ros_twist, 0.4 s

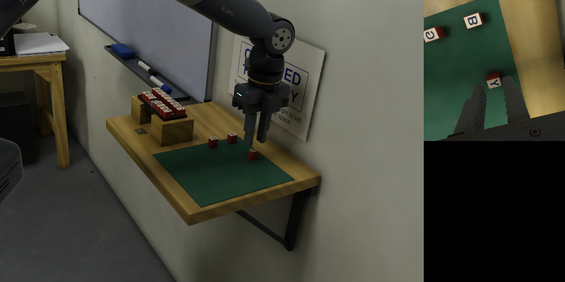R 336 -522 883, 0 0 -100, 60 -80 0, 23. Base. Camera -500 -464 1304, 88 3 -47, 9 -99 9

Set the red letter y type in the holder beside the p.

twist: {linear: {x: -0.001, y: 0.003, z: -0.021}, angular: {x: 0.00, y: 0.00, z: 0.00}}
gripper: {position: 0.023}
cmd_vel: {linear: {x: 0.000, y: 0.000}, angular: {z: 0.000}}
